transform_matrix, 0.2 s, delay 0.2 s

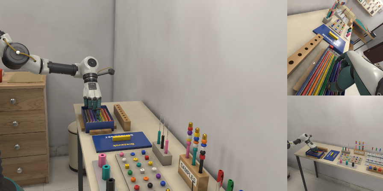R 384 -589 50, 1 -2 -100, -52 -85 1, 46, tips 15 5 125, 15 88 125, 6 43 70, -10 40 62, -21 39 55. Base. Camera -356 -1479 494, 73 61 -29, 65 -76 5
matrix: 0.853 -0.522 0.008 0.384 -0.522 -0.853 -0.018 -0.589 0.016 0.011 -1.000 0.050; gripper: 0.046; thumb: 0.015 0.005 0.125; index: 0.015 0.088 0.125; middle: 0.006 0.043 0.070; ring: -0.010 0.040 0.062; little: -0.021 0.039 0.055
base: 0.000 0.000 0.000

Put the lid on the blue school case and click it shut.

matrix: 0.853 -0.522 0.008 0.384 -0.522 -0.853 -0.018 -0.589 0.016 0.011 -1.000 0.081; index: 0.015 0.089 0.125; middle: 0.006 0.043 0.073; ring: -0.010 0.041 0.065; little: -0.021 0.039 0.058
